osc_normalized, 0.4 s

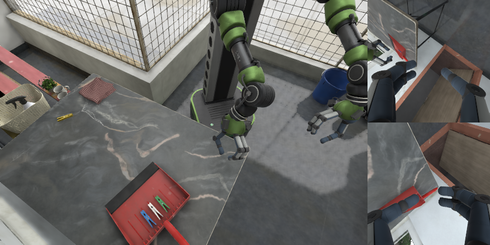R 661 -315 146, 69 -32 -65, 72 43 55, 33, tips 0 -26 129, 12 25 131, -12 25 131. L 660 31 165, 27 -71 -65, 49 69 -53, 49, tips 0 34 145, 12 -33 146, -12 -33 146. Camera 874 -507 767, -52 11 -84, 22 98 -1

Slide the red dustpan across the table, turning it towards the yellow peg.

[0.057, -0.156, -0.041, -0.230, -0.095, 0.164, 0.46, 0.000, 0.000, 0.000, 0.000, 0.000, 0.000, 0.000, 0.000, 0.000, -0.009, -0.227, -0.049, 0.332, -0.241, -0.576, 0.21, 0.000, 0.000, 0.000, 0.000, 0.000, 0.000, 0.000, 0.000, 0.000]
